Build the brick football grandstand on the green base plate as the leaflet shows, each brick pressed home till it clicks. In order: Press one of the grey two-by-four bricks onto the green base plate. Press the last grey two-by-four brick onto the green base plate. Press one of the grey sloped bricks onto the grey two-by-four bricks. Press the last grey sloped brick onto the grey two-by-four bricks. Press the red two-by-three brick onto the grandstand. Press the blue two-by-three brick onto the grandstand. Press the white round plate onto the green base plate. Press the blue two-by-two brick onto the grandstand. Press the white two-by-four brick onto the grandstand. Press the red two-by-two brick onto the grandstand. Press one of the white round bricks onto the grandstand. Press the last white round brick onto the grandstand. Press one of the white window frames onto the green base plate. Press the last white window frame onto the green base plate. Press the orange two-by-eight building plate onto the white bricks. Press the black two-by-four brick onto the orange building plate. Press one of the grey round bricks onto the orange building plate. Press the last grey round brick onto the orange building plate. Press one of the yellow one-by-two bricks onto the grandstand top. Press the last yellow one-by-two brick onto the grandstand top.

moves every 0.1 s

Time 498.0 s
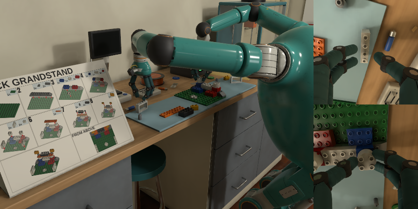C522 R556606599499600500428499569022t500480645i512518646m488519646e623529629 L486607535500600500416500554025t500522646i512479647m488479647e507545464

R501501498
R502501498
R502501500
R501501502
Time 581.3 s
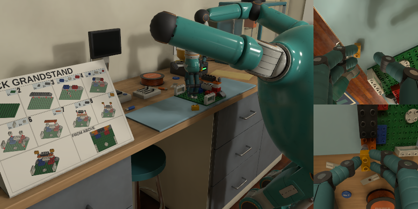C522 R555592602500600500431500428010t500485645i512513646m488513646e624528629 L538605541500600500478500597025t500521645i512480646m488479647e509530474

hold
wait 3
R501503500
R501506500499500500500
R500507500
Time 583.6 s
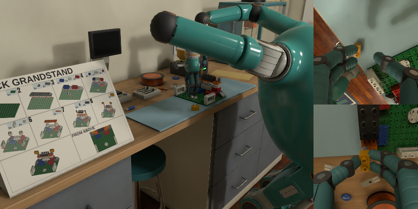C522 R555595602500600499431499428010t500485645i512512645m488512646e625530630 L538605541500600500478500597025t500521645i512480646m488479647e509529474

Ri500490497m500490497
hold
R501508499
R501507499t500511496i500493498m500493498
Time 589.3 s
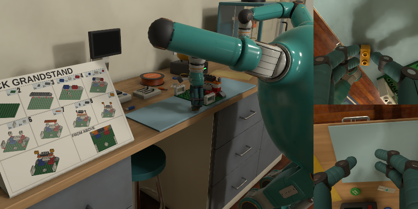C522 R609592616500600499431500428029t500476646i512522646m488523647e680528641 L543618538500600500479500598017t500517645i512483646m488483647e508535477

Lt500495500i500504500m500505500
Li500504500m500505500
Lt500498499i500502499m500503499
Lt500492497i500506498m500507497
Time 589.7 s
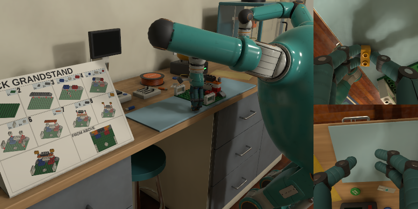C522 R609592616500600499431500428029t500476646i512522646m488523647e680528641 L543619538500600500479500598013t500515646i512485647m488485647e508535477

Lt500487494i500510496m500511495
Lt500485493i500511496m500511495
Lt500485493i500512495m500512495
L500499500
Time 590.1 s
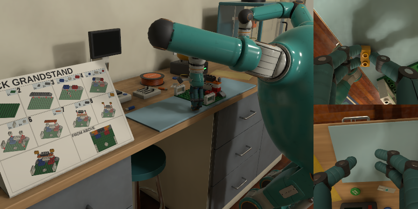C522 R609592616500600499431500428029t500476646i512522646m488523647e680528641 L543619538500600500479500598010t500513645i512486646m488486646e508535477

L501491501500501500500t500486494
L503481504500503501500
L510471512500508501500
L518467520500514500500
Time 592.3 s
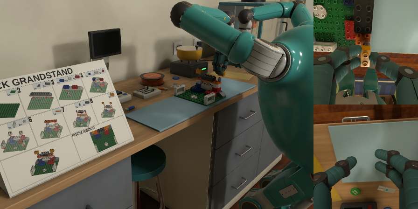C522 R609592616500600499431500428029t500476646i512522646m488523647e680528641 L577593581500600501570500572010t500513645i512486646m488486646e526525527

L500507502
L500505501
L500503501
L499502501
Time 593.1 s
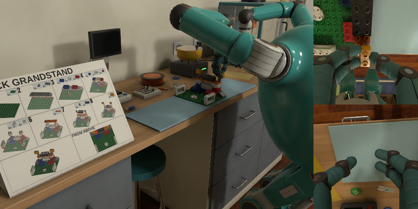C522 R609592616500600499431500428029t500476646i512522646m488523647e680528641 L577596582500600501571499571010t500513645i512486646m488486646e526527528

L502501500
L502502502
L500502503
L498501502
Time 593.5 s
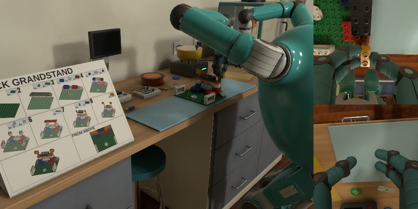C522 R609592616500600499431500428029t500476646i512522646m488523647e680528641 L577596582500600500571499571010t500513645i512486646m488486646e526527528

L499502500
L500504500
L499506500
L499506500
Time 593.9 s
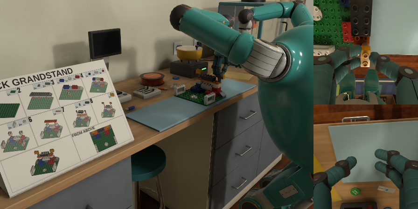C522 R609592616500600500431500428029t500476646i512522646m488523647e680528641 L577597582500600501571499570010t500513645i512486646m488486646e526527528

L499506500
hold
hold
L499502500499500500500t500493497i500506498m500506498
L500500500t500501500i500501500m500501500
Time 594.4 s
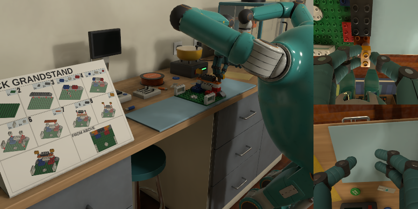C522 R609592616500600499431500428029t500476646i512522646m488523647e680528641 L577597582501600500571500571011t500514645i512486646m488486646e526527528

L500500500t500501500i500498500m500498500
Lt500502500i500497500m500497500
Lt500503500i500496500m500496500
Lt500507500i500494500m500494500
Lt500507500
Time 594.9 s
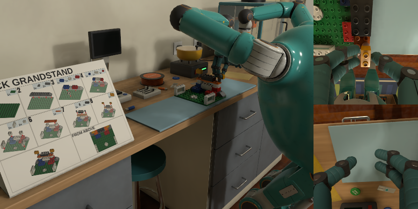C522 R609592616500600499431500428029t500476646i512522646m488523647e680528641 L577597582500600500571500571020t500519645i512482646m488482646e526527528

Lt500505500m500496500
L500498500
L499490500500499500500
L497480498500497500500t500504500i500495500m500495500
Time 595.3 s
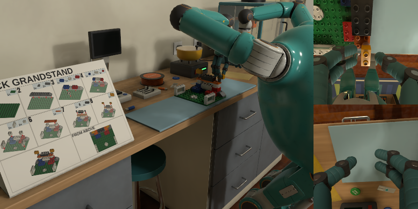C522 R609592616500600499431500428029t500476646i512522646m488523647e680528641 L577595582500600500571500571028t500523645i512478646m488478646e526527528

L488473491500489500500t500513500i500487500m500487500
L478470483500480500500t500514500i500485500m500485500
L469473477500473500500t500511500e487481463
L465477474500468500500i500494500
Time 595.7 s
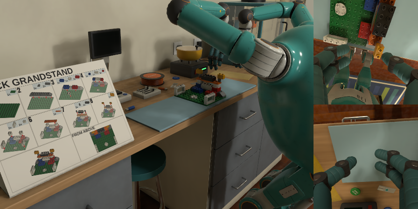C522 R609592616500600499431500428029t500476646i512522646m488523647e680528641 L568583576500600500549499587054t500536645i512465646m488465647e522520517

L464481473500466500500
L464483473500467500500
L463485474500467500500
L463487473499467500500e493494459
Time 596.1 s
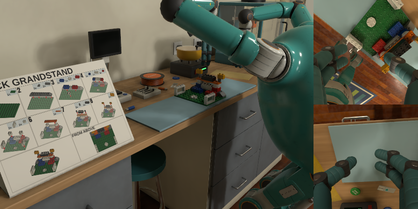C522 R609592616500600499431500428029t500476646i512522646m488523647e680528641 L553576564500600501501499600058t500538645i512463646m488463646e517516498

L463488473499467500500
L464488474500467500500
L466490475500469500500
L469491478500472500500
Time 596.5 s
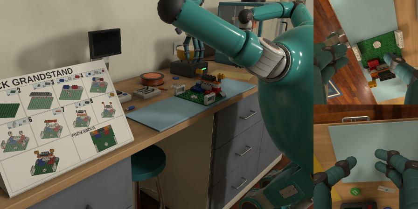C522 R609592616500600499431500428029t500476646i512522646m488523647e680528641 L537571552500600501454500589058t500538645i512463646m488463646e515516481

L477494483499479500500
L485496489499486501500
L492498495500493501500
hold
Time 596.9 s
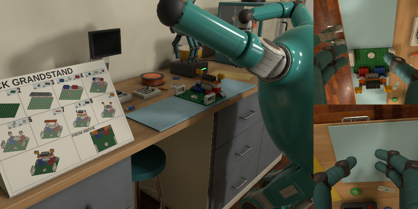C522 R609592616500600499431500428029t500476646i512522646m488523647e680528641 L530569547500600500435500576058t500538645i512463646m488463646e515517474

hold
hold
hold
hold
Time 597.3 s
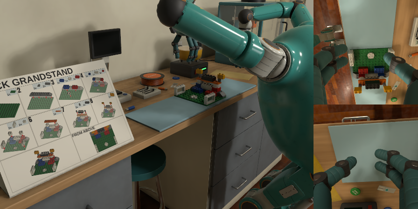C522 R609592616500600499431500428029t500476646i512522646m488523647e680528641 L530569547500600500435499576058t500538645i512463646m488463646e515517474

hold
hold
hold
hold
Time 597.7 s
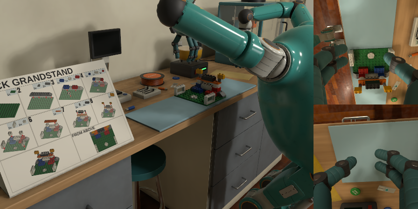C522 R609592616500600499431500428029t500476646i512522646m488523647e680528641 L530569547500600500435499576058t500538645i512463646m488463646e515517474

done
